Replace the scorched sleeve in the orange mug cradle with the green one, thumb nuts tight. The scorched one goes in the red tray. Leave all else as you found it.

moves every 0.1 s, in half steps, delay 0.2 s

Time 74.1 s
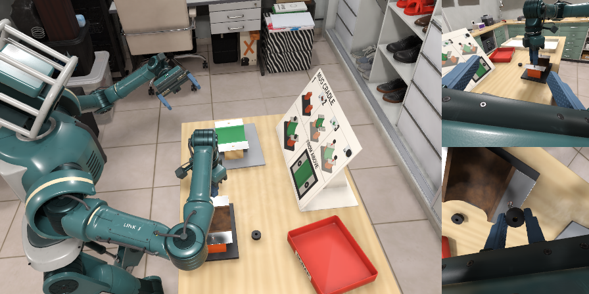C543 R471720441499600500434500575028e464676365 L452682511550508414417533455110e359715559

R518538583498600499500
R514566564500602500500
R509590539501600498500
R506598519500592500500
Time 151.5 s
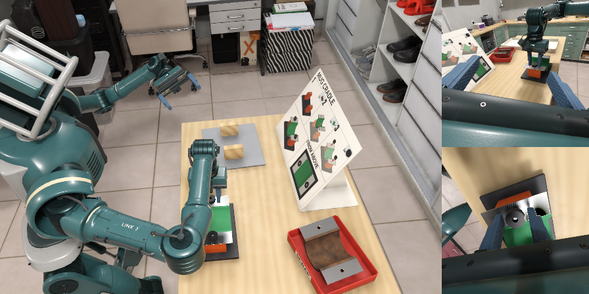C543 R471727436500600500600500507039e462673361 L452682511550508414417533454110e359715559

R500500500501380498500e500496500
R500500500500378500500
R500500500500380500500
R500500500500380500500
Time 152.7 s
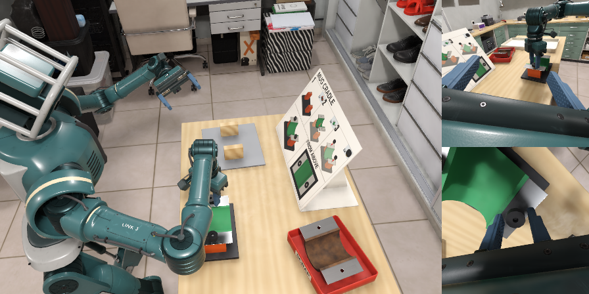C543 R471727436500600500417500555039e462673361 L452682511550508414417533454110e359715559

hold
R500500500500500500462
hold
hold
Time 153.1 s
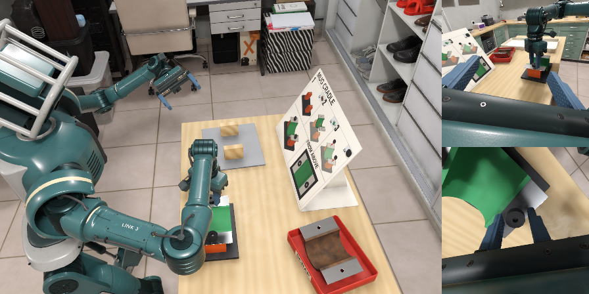C543 R471727436500600500416500554038e462674361 L452682511550508414417533454110e359715559

hold
R500500500500526500500
R500500500500572500500
R500500500500606500500e502494501
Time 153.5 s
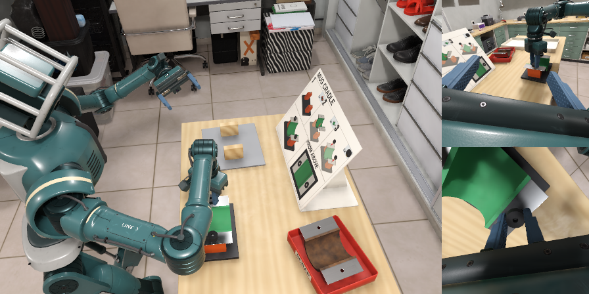C543 R471727436500600500417500555027e462674361 L452682511550508414417533454110e359715559

R500500500500620500500
R500500500499622502500
R500500500499620502500
R500500500500620500500
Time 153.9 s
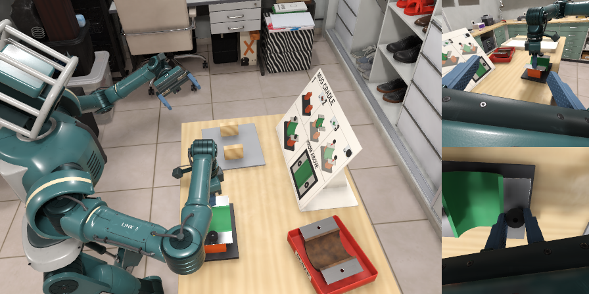C543 R471727436500600500477500597027e462673361 L452682511550508414417533454110e359715559

R500500500499622502500e501496498
R500500500501622503500
R500500500501620503500
R500500500501620503500
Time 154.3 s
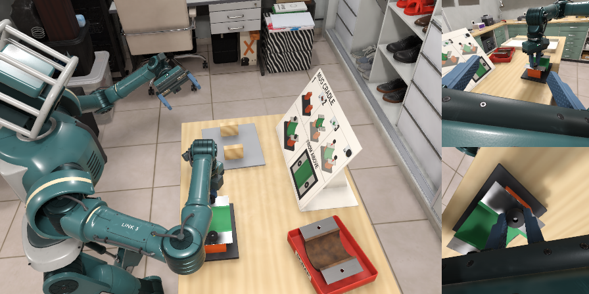C543 R471727436501600500560500580027e462673361 L452682511550508414417533454110e359715559

R500500500501618503500
R500500500501622503500e502494501
R500500500501620503500
R500500500501620503500
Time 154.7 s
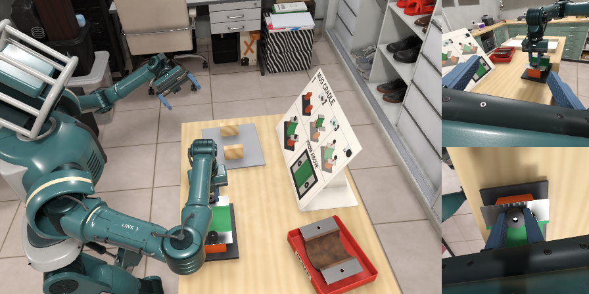C543 R471727436501600500600499506027e462674361 L452682511550508414417533454110e359715559

R500500500501620503500
R500500500502620501500
R500500500502620501500
R500500500502620501500
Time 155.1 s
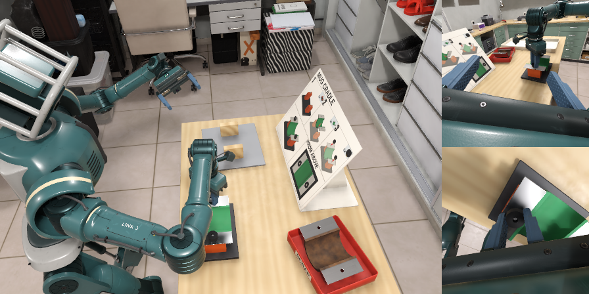C543 R471727436501600500568499427027e462673361 L452682511550508414417533454110e359715559

R500500500502620501500e501494498
R500500500502620501500
R500500500502620501500
R500500500502622501500
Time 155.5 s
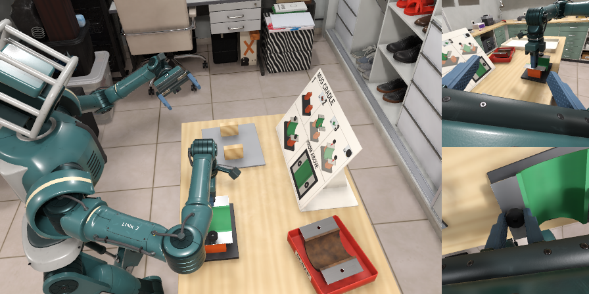C543 R471727436500600499489499401027e462673362 L452682511550508414417533454110e359715559

R500500500502620501500
R500500500502594501500
R500500500502548501500
hold
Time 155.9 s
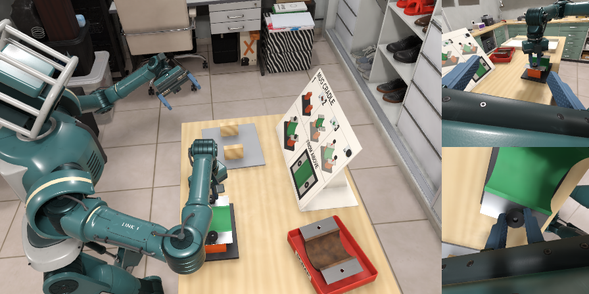C543 R471727436500600499417500444027e462674362 L452682511550508414417533454110e359715559

hold
R500500500503500499511
hold
hold
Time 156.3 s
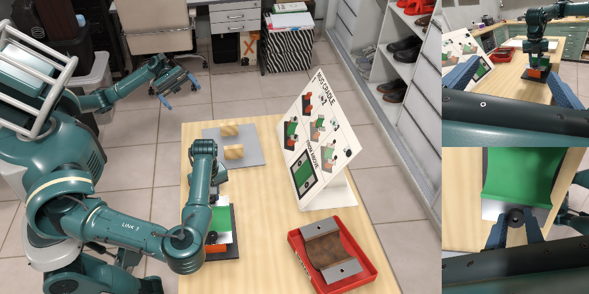C543 R471727436500600500411500454029e462674361 L452682511550508414417533454110e359715559

hold
R500500500500490500500
R500500500500450500500
R500500500500408500500e501496503
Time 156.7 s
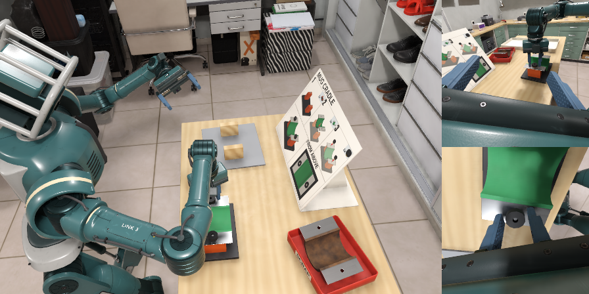C543 R471727436500600501411501454038e462674361 L452682511550508414417533454110e359715559

R500500500500386500500
R500500500500380500500
R500500500500380500500
R500500500501380498500e502492501
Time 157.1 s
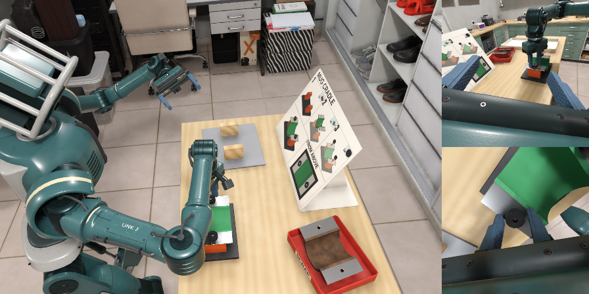C543 R471727436500600500458500409038e462673361 L452682511550508414417533454110e359715559

R500500500501378498500
R500500500501380498500
R500500500500380500500
R500500500500380500500
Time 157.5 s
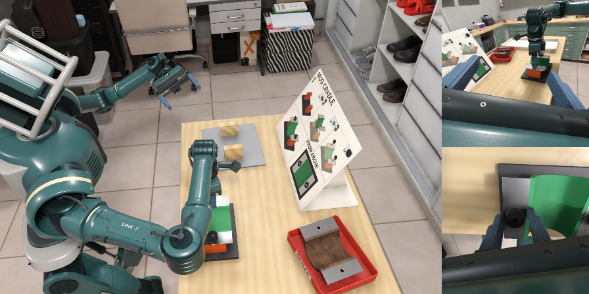C543 R471727436500600500543500410038e462673361 L452682511550508414417533454110e359715559

R500500500501380498500
R500500500501382498500
R500500500501380498500e502492501
R500500500500378500500
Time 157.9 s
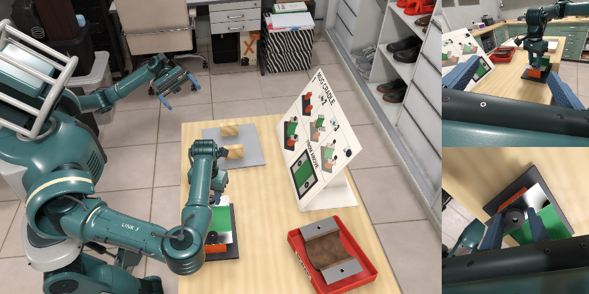C543 R471727436500600500597500474038e462674361 L452682511550508414417533454110e359715559

R500500500500380500500
R500500500500380500500
R500500500501380498500
R500500500501380498500
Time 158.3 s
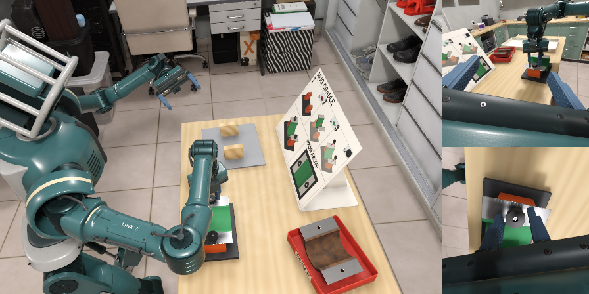C543 R471727436500600500582500558038e462673361 L452682511550508414417533454110e359715559

R500500500500380500500
R500500500498380499500e502494501
R500500500500378500500
R500500500500380500500
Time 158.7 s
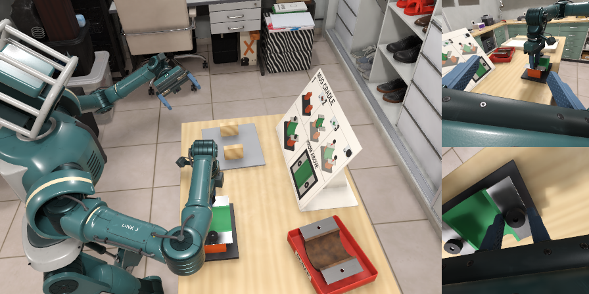C543 R471727436500600500508500600038e462674361 L452682511550508414417533454110e359715559

R500500500501380498500
R500500500501388498500
R500500500500428500500
R500500500500472500500
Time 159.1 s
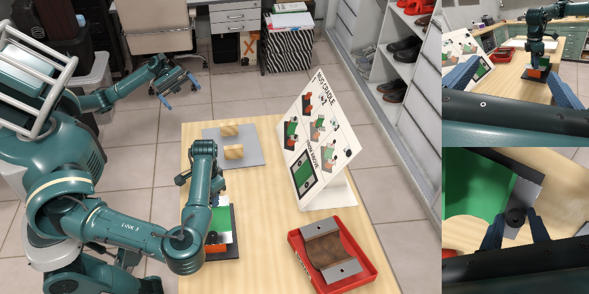C543 R471727436500600501429500571038e462674361 L452682511550508414417533454110e359715559

hold
R500500500
R500500500500502500462
hold
hold
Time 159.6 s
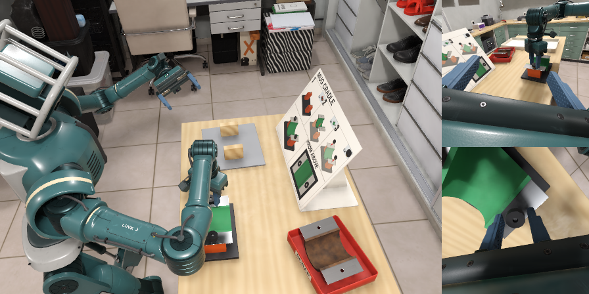C543 R471727436500600501416500554038e462674361 L452682511550508414417533454110e359715559

hold
R500500500500508500500
R500500500500548500500e502492501
R500500500499592502500
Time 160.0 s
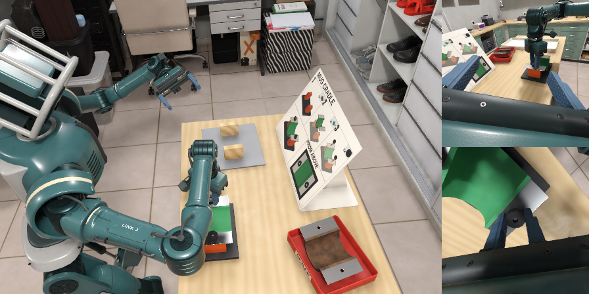C543 R471727436500600501416500554029e462674361 L452682511550508414417533454110e359715559

R500500500499614502500
R500500500499618502500
R500500500500620500500
R500500500500622500500
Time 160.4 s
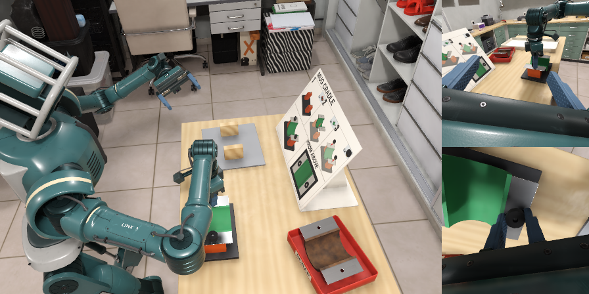C543 R471727436500600500457500590029e462673361 L452682511550508414417533454110e359715559

R500500500499622502500e501494498
R500500500499620502500
R500500500499622502500
R500500500499622502500
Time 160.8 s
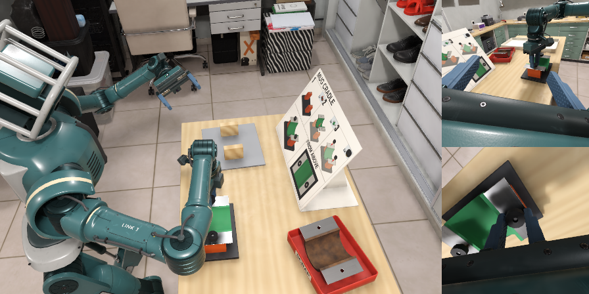C543 R471727436500600500541500591029e462673361 L452682511550508414417533454110e359715559

R500500500499620502500
R500500500501620503500
R500500500501620503500e500498500
R500500500501622503500
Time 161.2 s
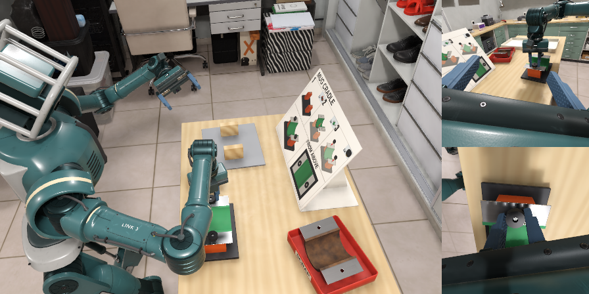C543 R471727436501600500596499527029e462674361 L452682511550508414417533454110e359715559

R500500500501622503500
R500500500501620503500
R500500500501620503500e501496503
R500500500501620503500
